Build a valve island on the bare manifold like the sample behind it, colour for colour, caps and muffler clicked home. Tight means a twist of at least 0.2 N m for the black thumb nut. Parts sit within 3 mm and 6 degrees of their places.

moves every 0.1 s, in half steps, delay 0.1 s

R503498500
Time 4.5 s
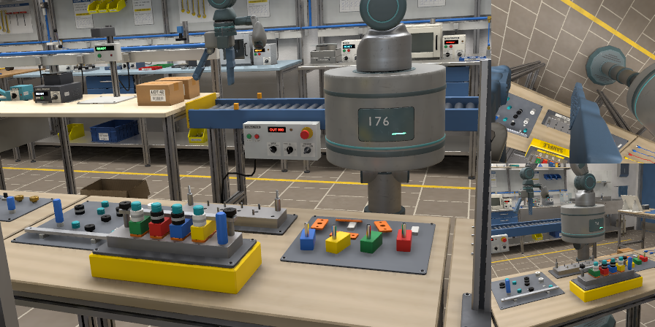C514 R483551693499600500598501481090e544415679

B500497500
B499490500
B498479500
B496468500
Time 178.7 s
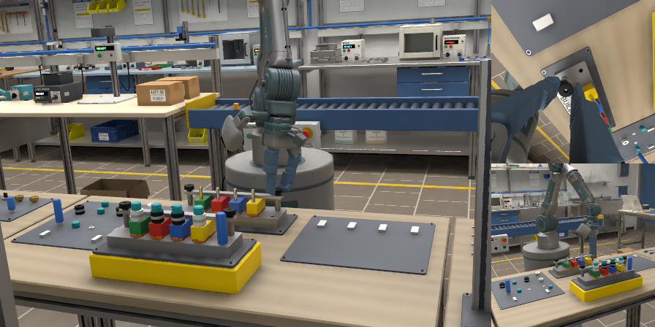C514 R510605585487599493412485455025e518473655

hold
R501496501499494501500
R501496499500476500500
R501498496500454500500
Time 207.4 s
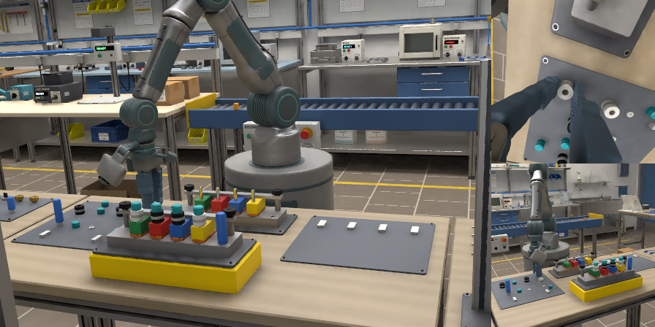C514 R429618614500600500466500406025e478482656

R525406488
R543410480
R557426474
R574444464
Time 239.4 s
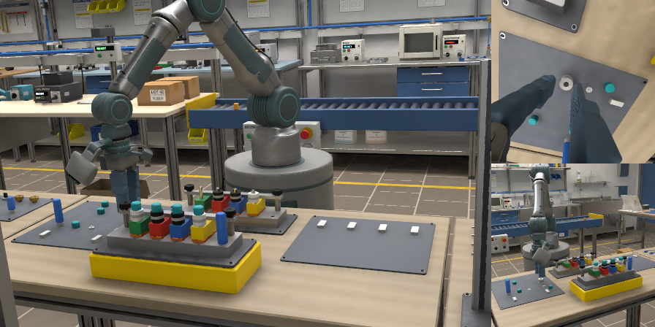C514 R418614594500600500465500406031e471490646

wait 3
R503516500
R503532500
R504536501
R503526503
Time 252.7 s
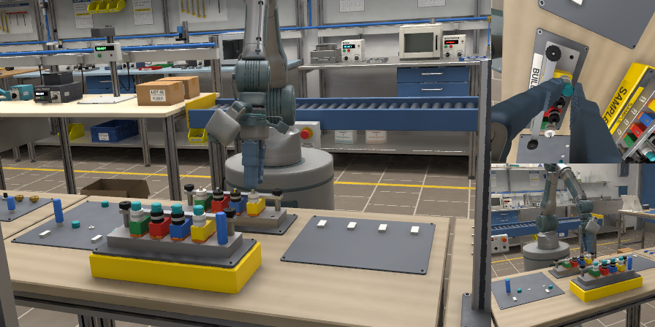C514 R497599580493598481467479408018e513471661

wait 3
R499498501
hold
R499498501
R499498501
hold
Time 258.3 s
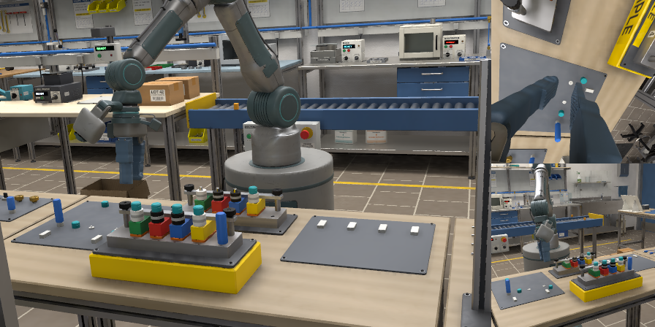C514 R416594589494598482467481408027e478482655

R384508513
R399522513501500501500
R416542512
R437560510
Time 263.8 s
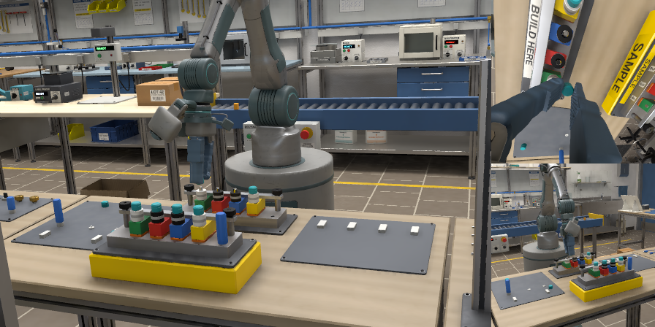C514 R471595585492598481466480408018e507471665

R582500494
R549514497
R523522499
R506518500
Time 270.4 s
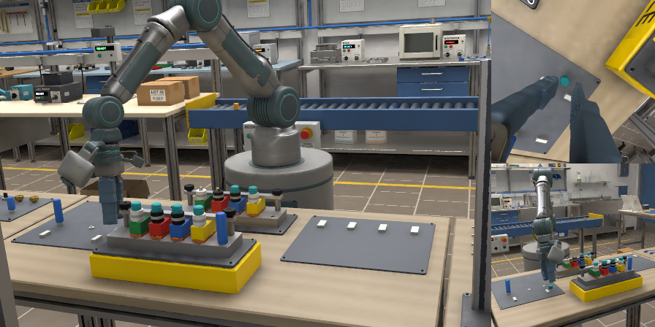C514 R414615572498599483491483402027e468496639

hold
hold
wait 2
R504496501
hold
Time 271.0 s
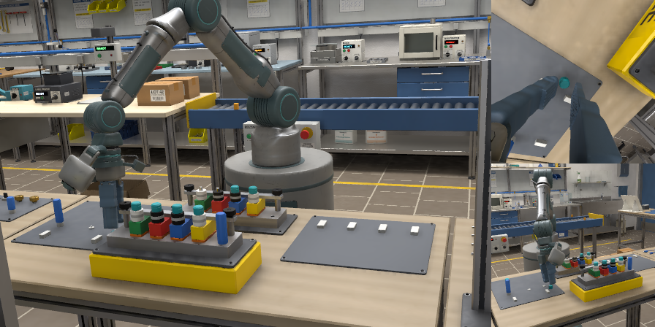C514 R414616571498598483491483402027e469496639

hold
R503498503
hold
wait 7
R501512501
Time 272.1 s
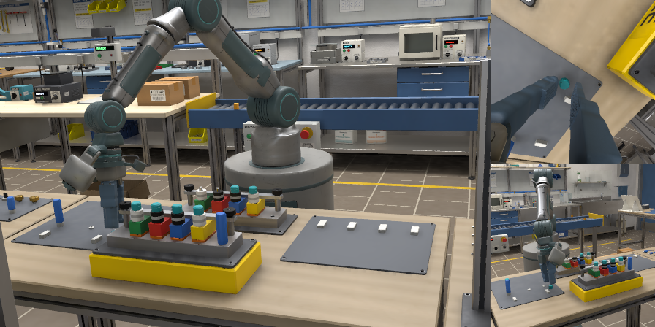C514 R414616572498598483491483402027e469496639

R501526501
R502528504
R502520504
hold
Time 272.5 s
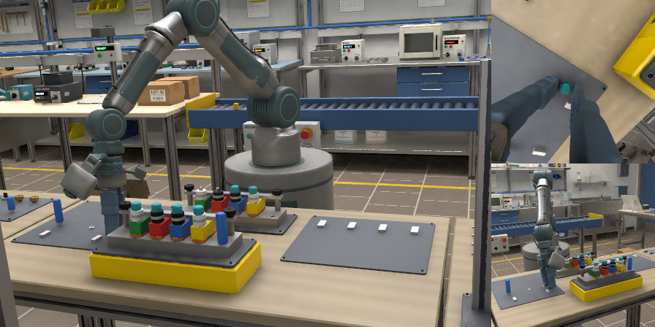C514 R414621572498598483491483402027e467498637

hold
hold
R501498501500498500482
hold
R501498501500500500500
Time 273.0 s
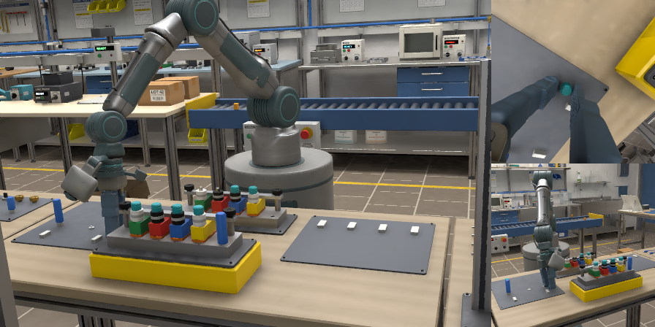C514 R414622572498598483492483402019e467498637

hold
R504484501
R504462501
R510436504
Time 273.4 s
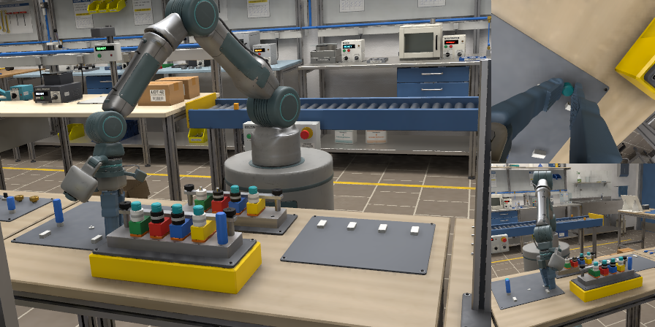C514 R414620572499599483491483402018e468497638

R521416506500502500500
R539412511500506500500
R554422515500510500500
R574440520500512500500
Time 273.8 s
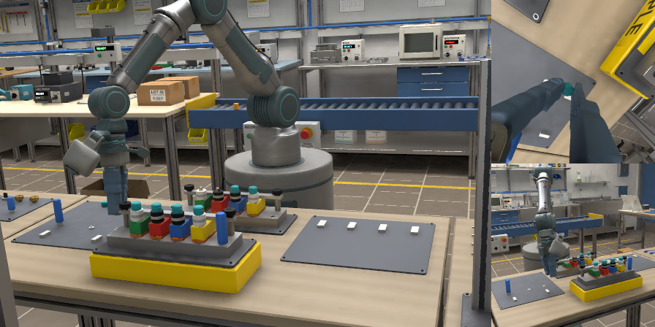C514 R420603573498598482488482402018e477487645

R596460526499512499500
R610476531497514500500
R620488532497514500500
R625494533499514499500
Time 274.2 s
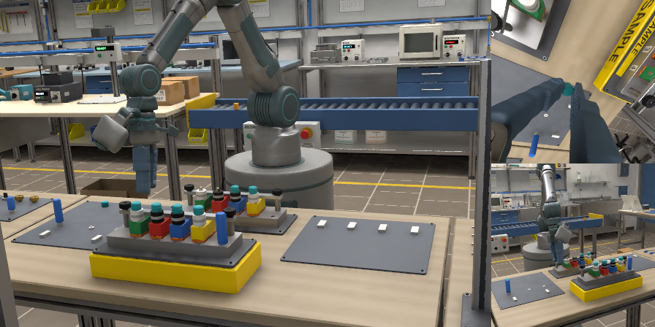C514 R441596579495598481479480404018e492477655

R626498534499514499500
R619498533500514500500
R605498528500512500500
R579504521
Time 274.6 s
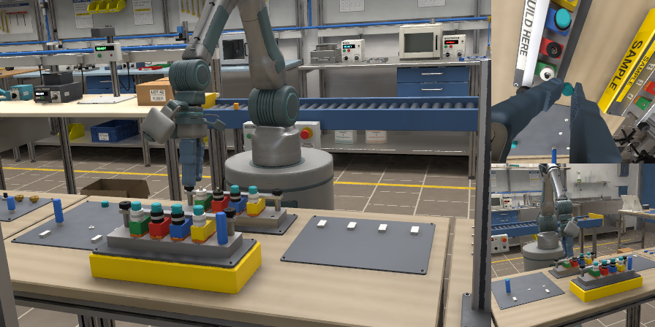C514 R466596586492598481469479407018e505471664

R549512512500502497500
R524514506500502497500
hold
R503500503
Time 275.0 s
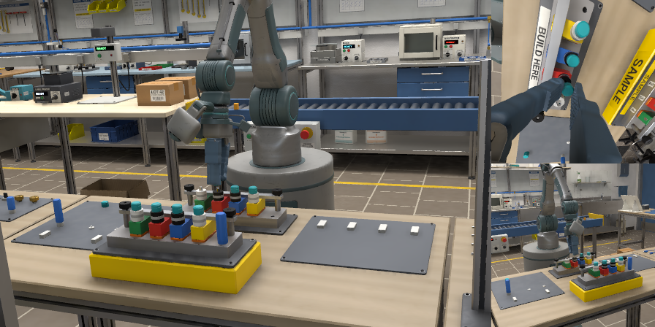C514 R476599588493598481466479408018e507471665

R500498503
hold
hold
hold
R499498501
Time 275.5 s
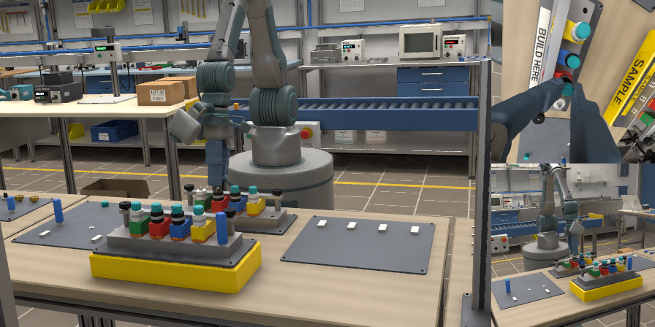C514 R476599588493598481466479408018e507471665

hold
hold
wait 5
R502500504499500501500
R500504506
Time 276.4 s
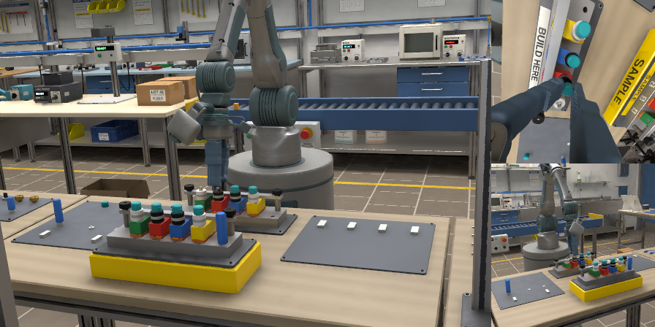C514 R475599588492598480466479408018e507471665

R502506504499500501500
R500508503
R501510501
R501510501
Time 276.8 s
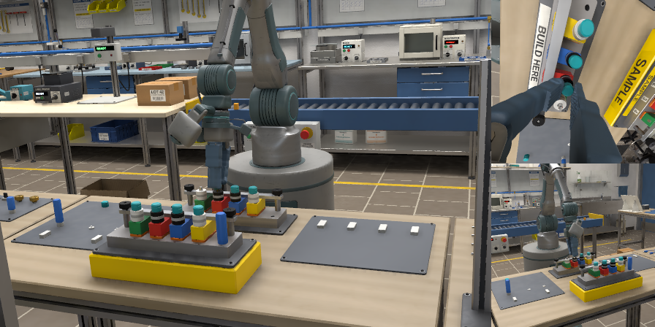C514 R475601588492598480466478408018e507471664

R501510501
R501508501
R500514503
R500518503
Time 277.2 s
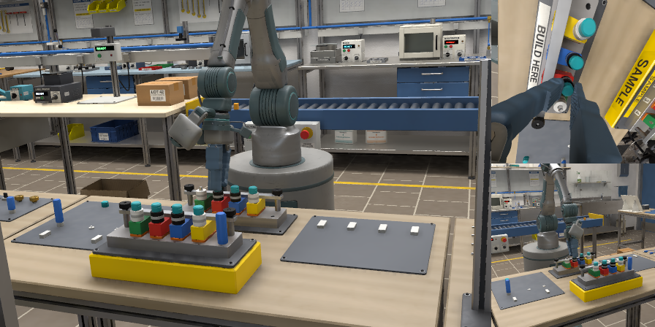C514 R475602588492598479466478408017e506471663

R500498500
hold
hold
hold
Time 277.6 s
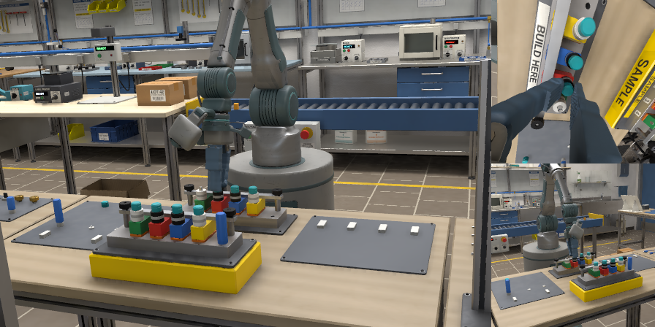C514 R475602588492598480466478408018e506472663

hold
hold
R502496504
R502494504
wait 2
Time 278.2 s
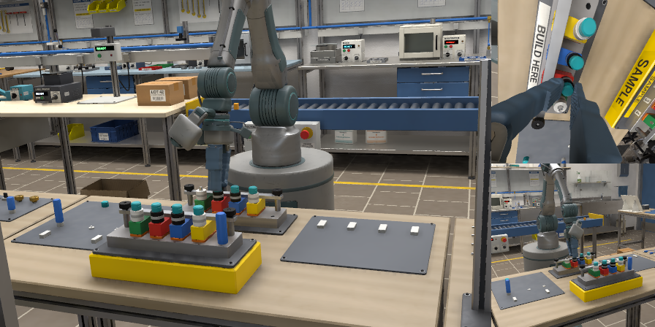C514 R475602588492597479466478409018e506471663

hold
R501498501500500500500
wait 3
R501498501500500500510
R501498501500500500509
hold
hold
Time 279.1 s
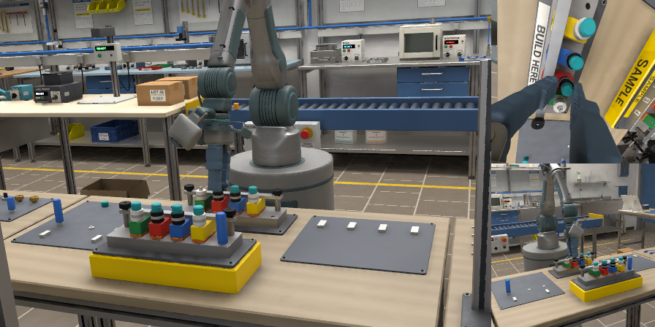C514 R475602588492597479466478409028e506471663

R500490503
R496472504
R482462508
R456474525
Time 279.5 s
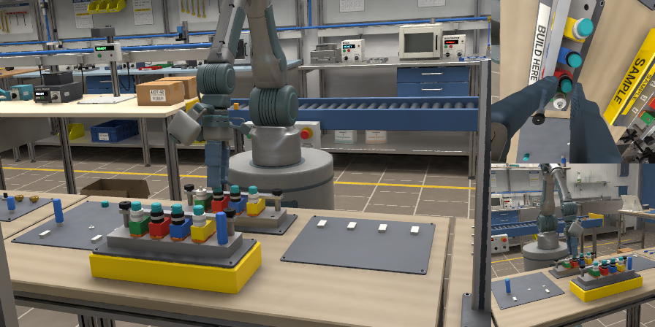C514 R474597589492597479466478409027e507471666

R428490540503500500500
R402496554
R389498561503500500500
R384498564
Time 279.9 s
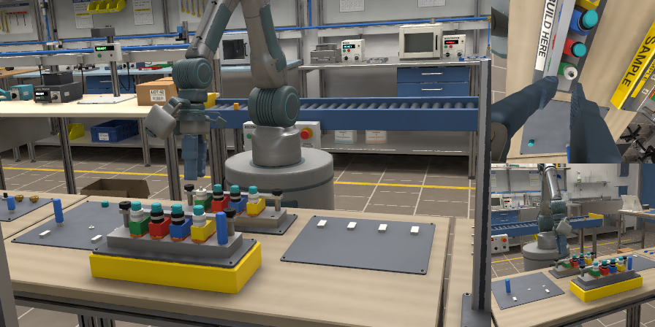C514 R454596599493598480466479408027e502471669

R384498564503500500500
R384500564
R384500564
R385498566503500500500
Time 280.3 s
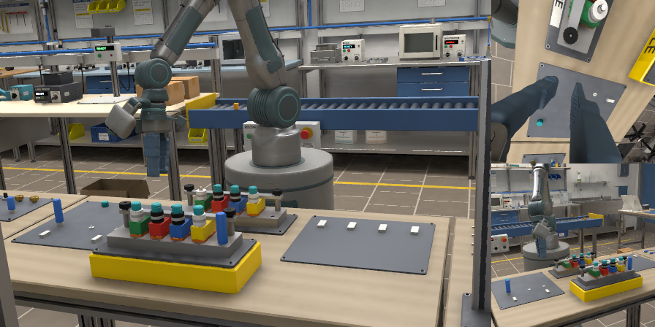C514 R429596612494598481467480408027e491473669

R387498564
R388502563504502501500
R395510558
R410526550
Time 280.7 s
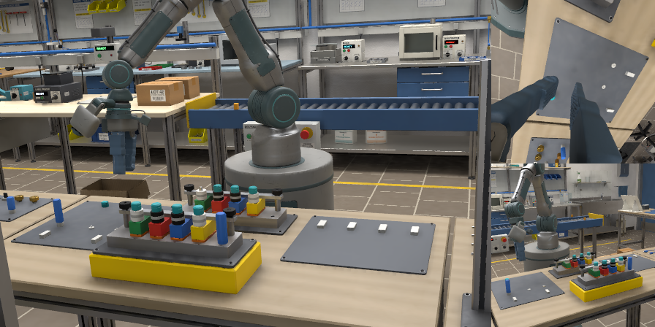C514 R405597625495598483466482408027e477478670

R428544540501500501500
R452564529
R471570517
R489560509
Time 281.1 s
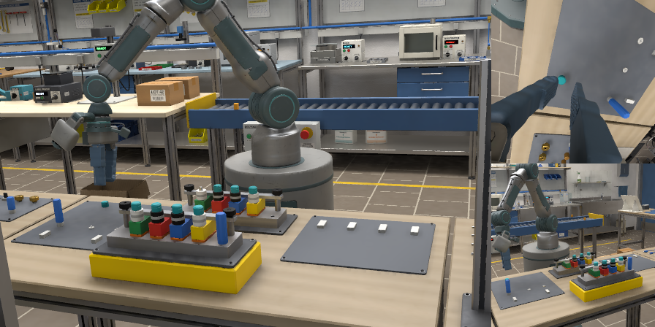C514 R393610631495598483466483408027e464485669

R497538503
R503516503
hold
hold
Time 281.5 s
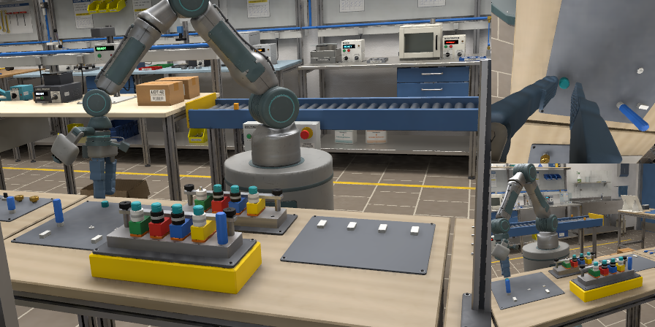C514 R393615632494598483466483408027e461487668

hold
hold
hold
R503496500
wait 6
R501514501
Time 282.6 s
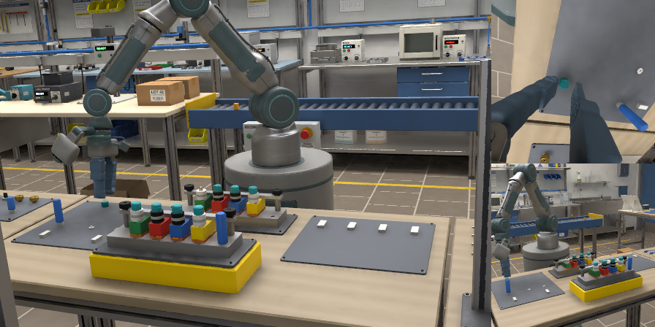C514 R393615632494598484466483408027e462487668

R502528504
R502530504
R503522503
R503510503
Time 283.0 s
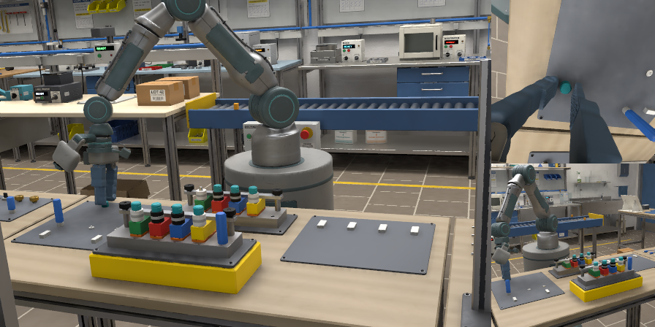C514 R393621632494598484466483408027e458489667

hold
hold
hold
R503498500501500501482
hold
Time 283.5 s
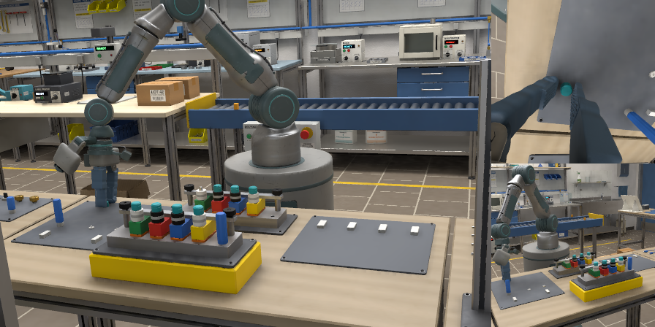C514 R393622632494598484466483408027e458490667

R501498501500500500500
hold
hold
hold
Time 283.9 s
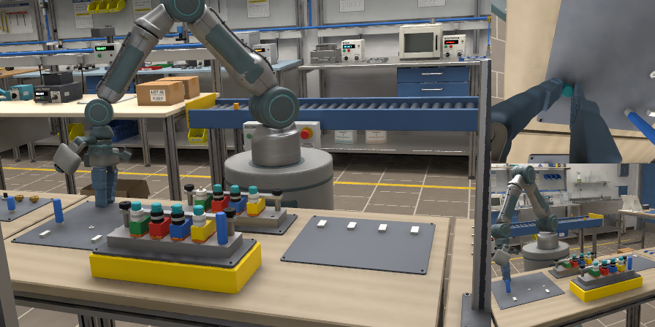C514 R393622632494599484466483408018e458490667

R503484500
R506464500
R517442494
R532428483
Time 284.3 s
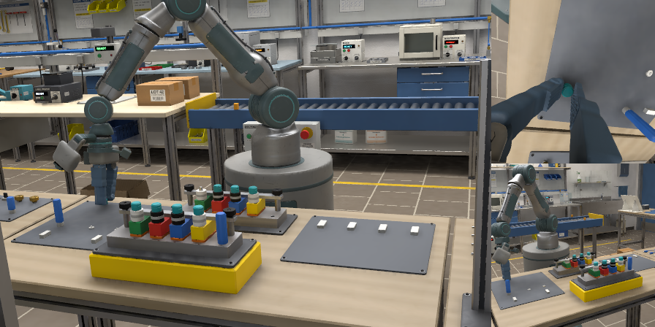C514 R393617632494599484466483408018e462486668

R554432471
R579450458
R597468448497500500500
R607478443
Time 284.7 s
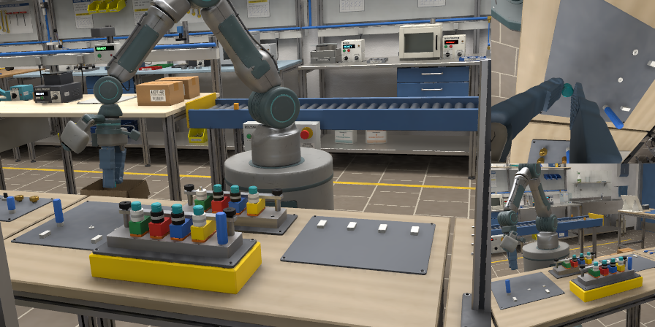C514 R406605624493598484466483408018e477479668

R608482442
R609482440
R609480440497500500500
R611480442
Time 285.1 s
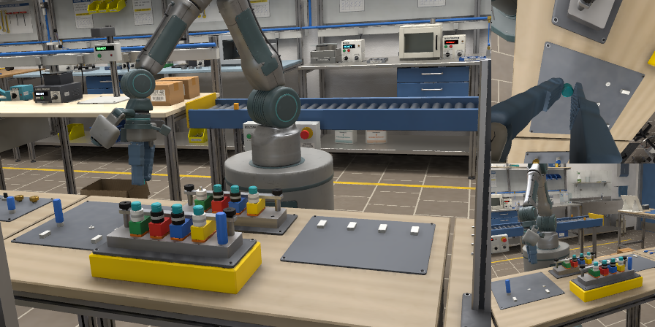C514 R429602612493598483466482408018e491474667

R611482442
R609482440497498497500
R600484445496498499500
R587484452
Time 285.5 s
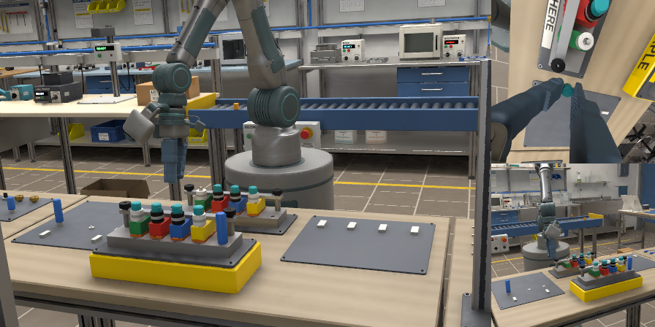C514 R452598599492598482466480408018e501471667

R565492465
R542508478
R521514489
hold
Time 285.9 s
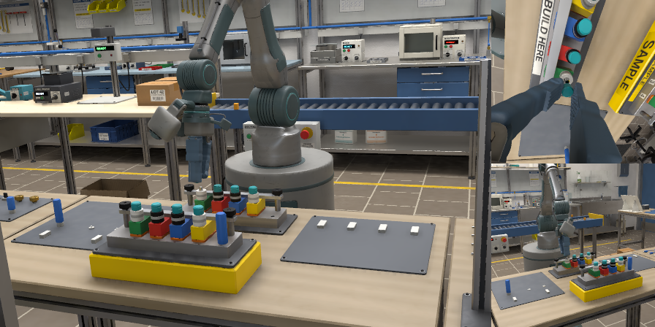C514 R465598592492598481466480408018e504471665

hold
hold
hold
hold
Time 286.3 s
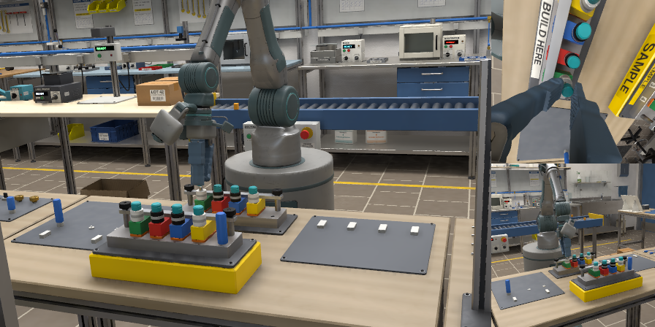C514 R465599592493598481466479408018e504471665

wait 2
R501498501
R501500501499500501500
R503504503
R503506503499500501500
R501508501
